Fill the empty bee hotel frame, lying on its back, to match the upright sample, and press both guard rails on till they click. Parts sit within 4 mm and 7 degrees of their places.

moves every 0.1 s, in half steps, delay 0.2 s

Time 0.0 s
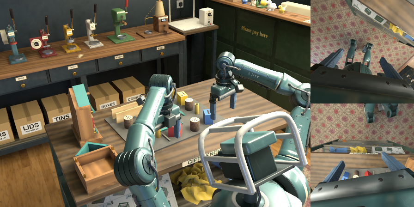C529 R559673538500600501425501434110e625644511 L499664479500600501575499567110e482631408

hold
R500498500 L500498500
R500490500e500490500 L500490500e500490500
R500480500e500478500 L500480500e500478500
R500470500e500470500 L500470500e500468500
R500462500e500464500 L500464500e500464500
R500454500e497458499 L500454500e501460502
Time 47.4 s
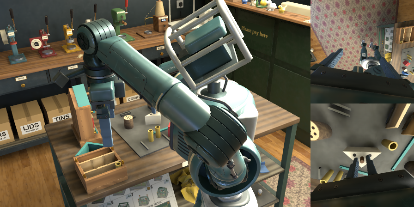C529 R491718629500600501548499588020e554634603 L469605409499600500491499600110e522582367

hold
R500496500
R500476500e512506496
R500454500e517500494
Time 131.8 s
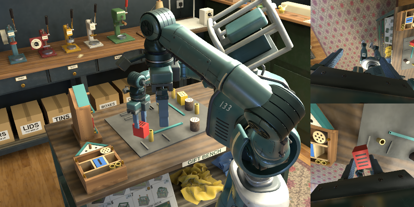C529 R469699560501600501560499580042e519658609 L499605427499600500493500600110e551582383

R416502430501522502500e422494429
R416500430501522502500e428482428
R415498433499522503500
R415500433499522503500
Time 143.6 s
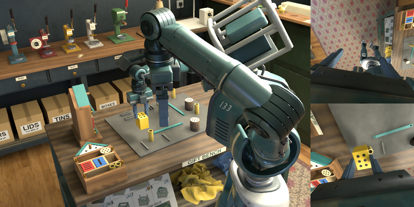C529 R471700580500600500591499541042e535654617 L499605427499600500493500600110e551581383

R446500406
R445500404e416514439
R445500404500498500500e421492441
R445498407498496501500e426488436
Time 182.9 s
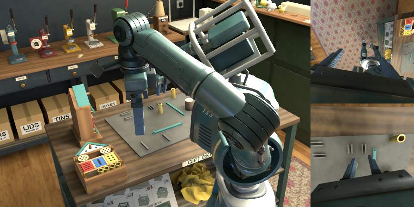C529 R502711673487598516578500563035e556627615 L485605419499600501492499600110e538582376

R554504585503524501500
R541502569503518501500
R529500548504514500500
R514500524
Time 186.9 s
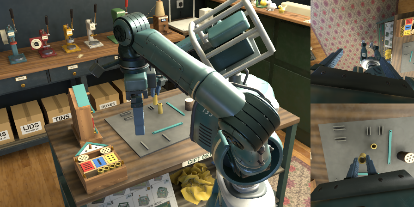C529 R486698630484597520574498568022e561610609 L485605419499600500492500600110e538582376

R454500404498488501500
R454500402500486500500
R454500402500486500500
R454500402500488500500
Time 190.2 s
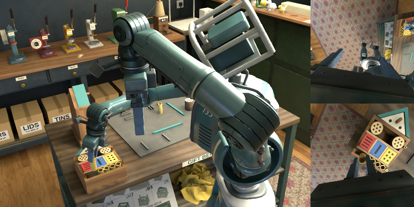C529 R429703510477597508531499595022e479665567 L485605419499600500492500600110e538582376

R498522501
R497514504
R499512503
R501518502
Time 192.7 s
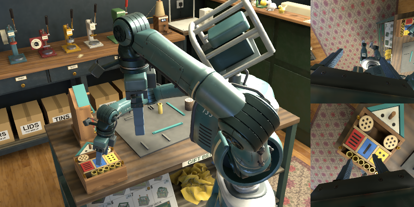C529 R441709527479598506522499597059e491667586 L485605419499600500492499600110e538582376

R567506589498486496500
R565506590500488496500
R564504589499488494500
R566504588499486494500
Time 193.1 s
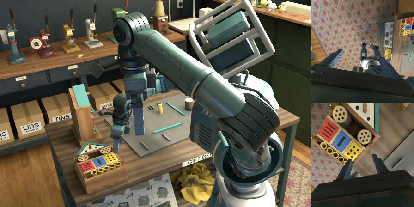C529 R454710544481598503513500599059e510660604 L485605419499600501492499600110e538582376

R566502588500486496500
R563502587500488496500
R564504589499488494500
R564504589499488494500
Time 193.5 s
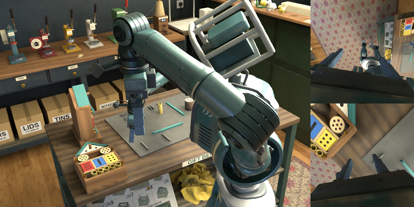C529 R470710565485599501502499600059e532644615 L485605419499600501492499600110e538582376

R563502587500488496500
R564504589500488496500e581422488
R564504589500486496500
R563502587500486496500
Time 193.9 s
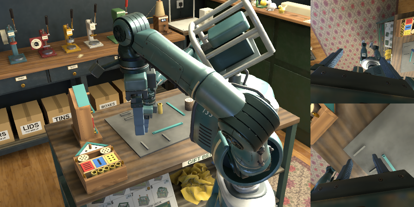C529 R482710582488599500494499600059e551625615 L485605419499600500492499600110e538582376

R564504589500486496500
R564504589501486497500
R565502590501486497500
R564502589500488496500e545486482
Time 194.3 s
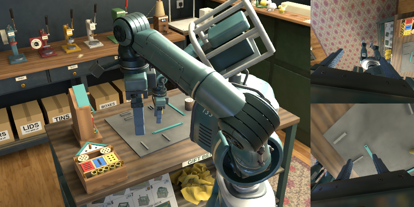C529 R496711602491600499483500599059e564613610 L485605419499600500492499600110e538582376

R563504589502486495500
R562504588503486496500
R564502589501486497500
R564502589500486496500
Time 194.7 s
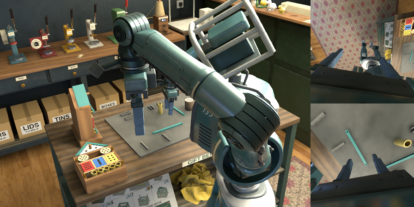C529 R511711621494600499474500596059e572611606 L485605419499600500492499600110e538582376

R563504591502486495500
R563504589503486496500e516522501
R562502588503486496500e515528504
R558502585503486496500
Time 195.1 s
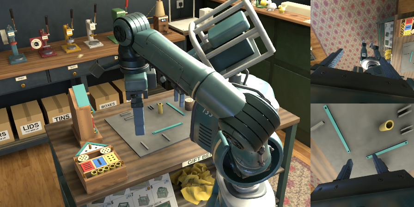C529 R527712643498600499463500593059e577614606 L485605419499600501492499600110e538582376

R545502567503490496500
R532502547502494499500
R516500523502496499500
R505500506
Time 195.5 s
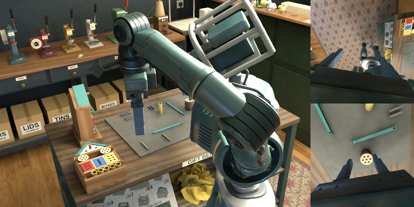C529 R538712658500600499456500590059e577619607 L485605419499600500492499600110e538582376

R500500500
hold
R500504500
R498518501502500499500
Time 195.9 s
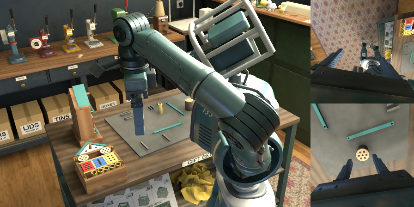C529 R538712659500600500456500590059e577619607 L485605419499600500492500600110e538582376

R496532502504500498500
R498536501
R500532500
R500518500
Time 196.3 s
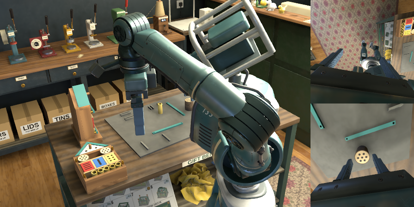C529 R538718659501600501455499590059e575621609 L485605419499600500492500600110e538582376

R500506500
hold
R500500500500500500460
R500500500500500500460
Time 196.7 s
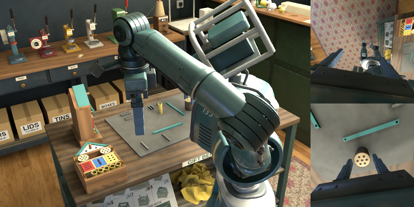C529 R538720659501600502456499590059e574622609 L485605419499600500492500600110e538582376

R500500500500500500460
R500500500500500500460
R500500500500500500490
R500500500500500500490
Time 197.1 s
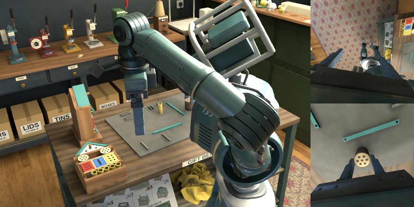C529 R538720659501600502455499590047e574622609 L485605419499600500492500600110e538582376

R500496500500500500490
R500476500
R499454498
R495434494
R486424485
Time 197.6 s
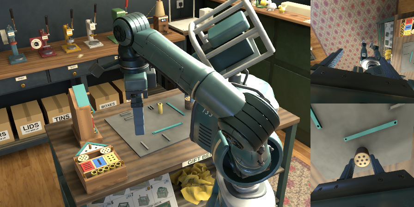C529 R538715659501600502456499590046e576620608 L485605419499600500492500600110e538582376

R473428469500498500500e517468480
R456440453500496500500
R439462436498496501500
R430482423497496499500
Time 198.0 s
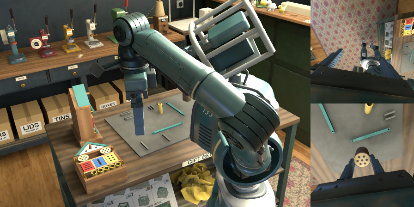C529 R530699650501600502454498589046e579612604 L485605419499600500492500600110e538582376

R426496419499494498500
R423500418500494500500
R423500418498494501500
R424500419498494501500e467510519
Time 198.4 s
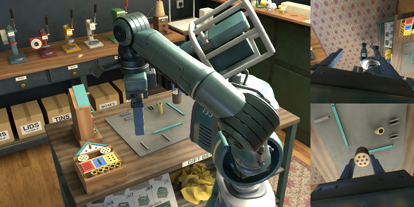C529 R515698635501600502451499587046e574608604 L485605419499600500492500600110e538582376

R423500418
R423500418500496500500
R423502418500494500500
R424502419498494501500
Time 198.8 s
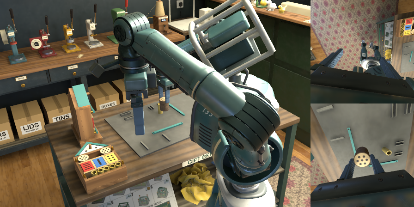C529 R496698615501600501447499585046e565611609 L485605419499600500492500600110e538582376

R424500419498494501500
R422500420501494502500
R422500420501494502500
R423500418500494500500
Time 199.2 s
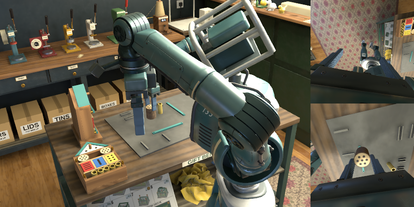C529 R481699599500600501444499583046e551621614 L485605419499600500492500600110e538582376

R421500419500494500500
R421500419500494500500
R421500419501494502500
R420500417501494502500e394588453
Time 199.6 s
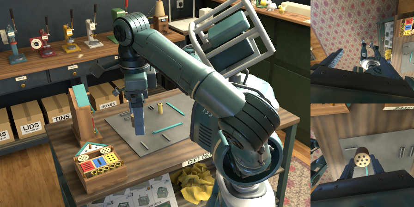C529 R464699582501600501441500581046e530646615 L485605419499600500492500600110e538582376

R422500416500494500500
R422500416498494501500
R423500418499494503500e408522436
R423500418501494502500e412496436
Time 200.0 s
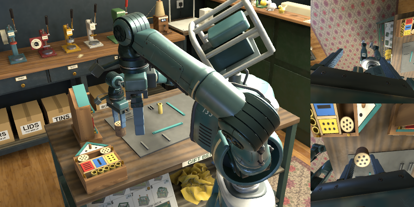C529 R447700564501600500438501578046e507662602 L485605419499600500492500600110e538582376

R421500419501494502500e417488432
R426500423499494503500
R442500437
R461500457498496501500
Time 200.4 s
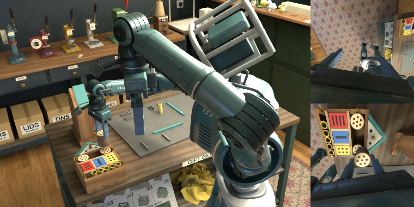C529 R428700544500600500434500575046e489661587 L485605419499600500492500600110e538582376

R479500479
hold
hold
hold
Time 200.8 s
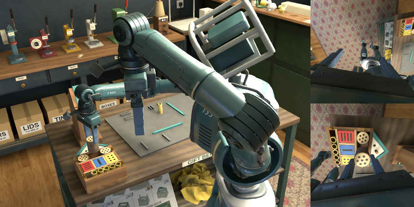C529 R424700540500600500433500574046e485660581 L485605419499600500492500600110e538582376

hold
R499512503
R497524504
R499528503
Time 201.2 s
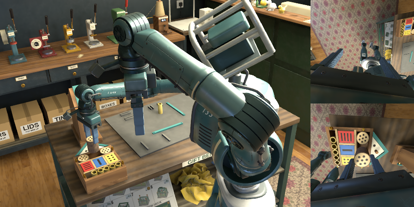C529 R424702541500600500433500574046e485661581 L485605419499600500492500600110e538582376

R500526500
R502520499
R501512497
R501512497
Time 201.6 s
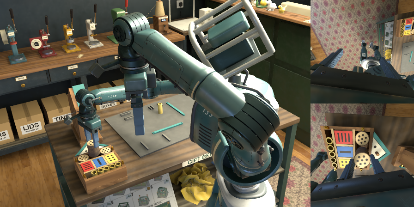C529 R424706541500600500433500574046e486663581 L485605419499600500492500600110e538582376

R501518497
R500530500
R498538501
R498540501
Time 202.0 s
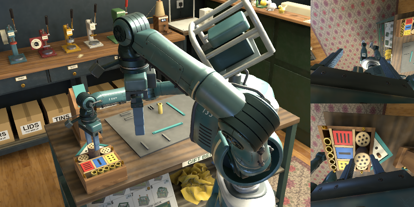C529 R425711541500600500433500574046e486665581 L485605419499600500492500600110e538582376

R500536500
R500522500
hold
hold
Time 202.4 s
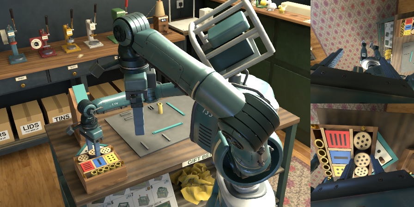C529 R424718541500600500433500574046e487667581 L485605419499600500492500600110e538582376

hold
R502500499500500500510
R502500499500500500509
hold
hold
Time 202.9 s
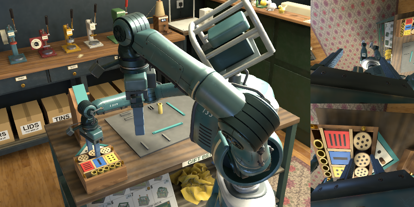C529 R425718541500600500433500574056e487667581 L485605419499600500492500600110e538582376

R501488502500500500480
R502468504
R512458519500498500500
R530462547
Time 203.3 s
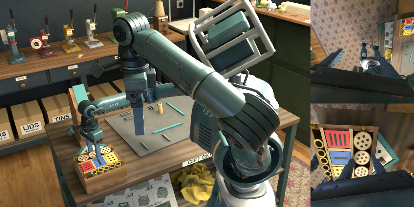C529 R425715541500600500433500574038e487666581 L485605419499600500492500600110e538582376

R546476569500496500500
R553490583500494500500
R557500588499494498500
R559502591499494498500
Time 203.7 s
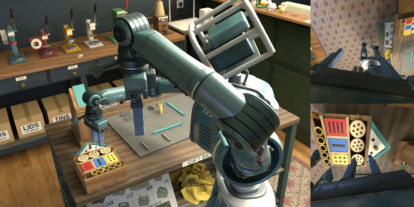C529 R432709552499600500431500572035e496663594 L485605419499600500492499600110e538582376

R559504591500494500500
R558504589500496500500
R560504589499496498500
R561504590499494498500
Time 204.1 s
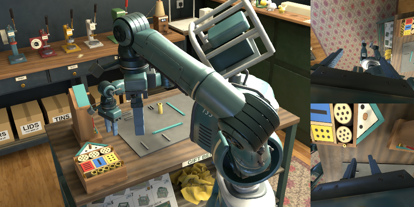C529 R446709574499600500428499569035e513657607 L485605419499600501492499600110e538582376

R559504591500494500500
R558504589500494500500
R558504589499494498500
R558504589499494498500
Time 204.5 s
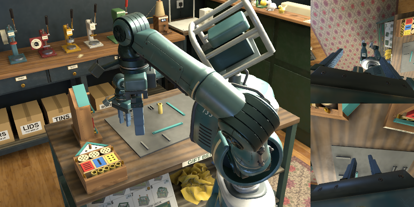C529 R460710594500600500424500566035e531645615 L485605419499600501492499600110e538582376

R559504591500496500500
R559504591500496500500
R558504589500494500500
R559504591500494500500
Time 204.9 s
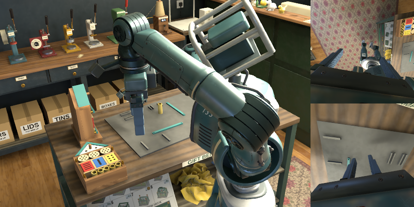C529 R473711614500600500422500562035e544632616 L485605419499600500492499600110e538582376

R559504591500494500500
R557504592500494500500
R556504590500496500500e525490496
R557504588500496500500
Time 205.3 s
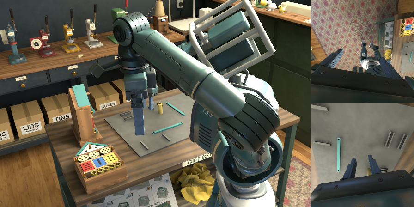C529 R484711631500600500419500559035e550624615 L485605419499600500492499600110e538582376

R549502576500494500500
R537502555
R521502534
hold
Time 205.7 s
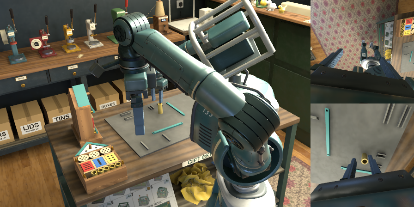C529 R497711650500600500417500556035e554624615 L485605419499600500492499600110e538582376

R502500504
hold
hold
R496520497503498501500
R496538497504498500500
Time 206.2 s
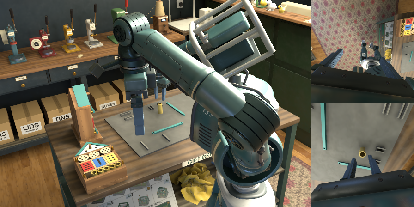C529 R498711652500600500417500556035e553624615 L485605419499600500492500600110e538582376

R496542497
R497536499
R500522500
hold
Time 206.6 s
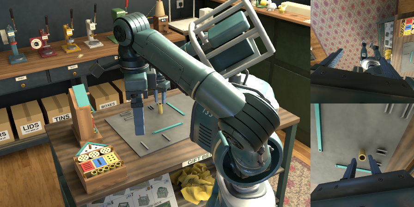C529 R497719651500600502417499555035e551626615 L485605419499600500492500600110e538582376

hold
R500498500500502500465
hold
R500500500
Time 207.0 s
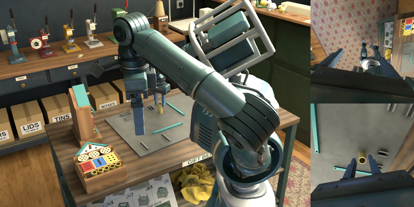C529 R497721651500600502417499555035e550627615 L485605419499600500492500600110e538582376

hold
hold
hold
R500498500
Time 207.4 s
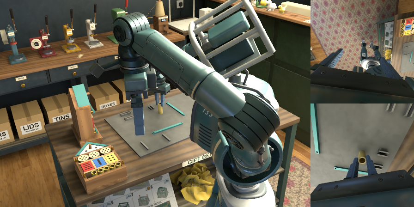C529 R497720651500600502417499556023e550627615 L485605419499600500492500600110e538582376

R500478500
R500454500
R496434493
R492426484
R485428465
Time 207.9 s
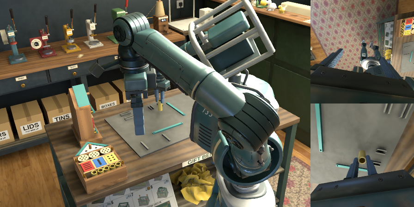C529 R497712651500600502417499556023e553623614 L485605419499600500492500600110e538582376

R475436445499498498500
R462458425e505492497
R455480411e496504502
R451494402
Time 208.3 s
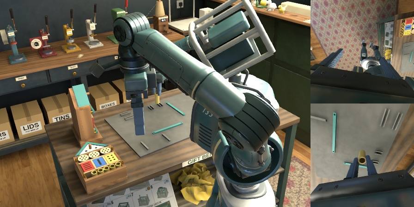C529 R490698637501600502417499555023e556618613 L485605419499600500492500600110e538582376

R451500402
R450502400
R451500402
R450500400
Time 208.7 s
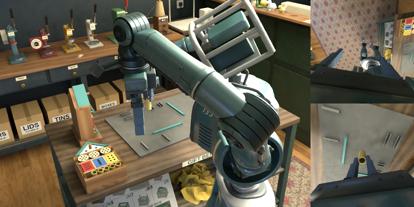C529 R479698615501600502417500555023e551622614 L485605419499600500492500600110e538582376

R450502400
R451502402
R450500400500498500500
R448500401
